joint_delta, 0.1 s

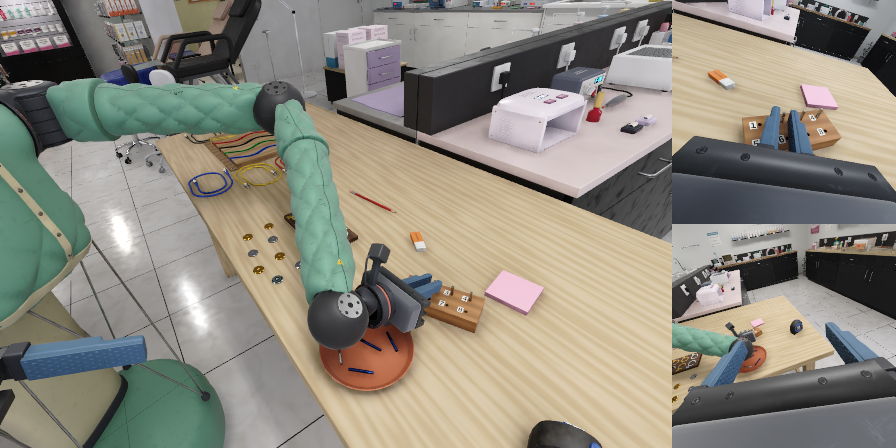R joints 18 45 9 134 -124 64 6, 691 -365 301, 89 40 -22, 43 -90 8, 110. L joints 87 12 -109 84 26 -107 -62, 930 13 50, 69 65 -31, 68 -73 0, 13. Torso joints 599. Camera 865 -446 511, -16 80 -57, 99 13 -10

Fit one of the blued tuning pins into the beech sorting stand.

L509512521522519511487503
